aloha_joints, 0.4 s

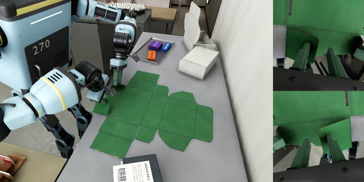R joints 86 38 -83 113 80 -68 70, 409 -57 63, -1 41 -91, 5 -91 -41, 35. L joints 84 39 -81 117 75 -69 79, 402 68 61, 3 -39 -92, 6 -92 39, 35. Torso joints 475. Base. Camera 756 -536 600, -29 70 -65, 92 39 1
[1.462, 0.689, -1.420, 2.042, 1.311, -1.212, 1.374, 0.32, 1.499, 0.655, -1.445, 1.977, 1.390, -1.189, 1.225, 0.32, 0.475, 0.000, 0.000, 0.000]

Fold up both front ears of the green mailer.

[1.359, 0.699, -1.419, 2.002, 1.267, -1.065, 1.305, 0.32, 1.399, 0.662, -1.441, 1.934, 1.366, -1.056, 1.146, 0.32, 0.475, 0.000, 0.000, 0.000]
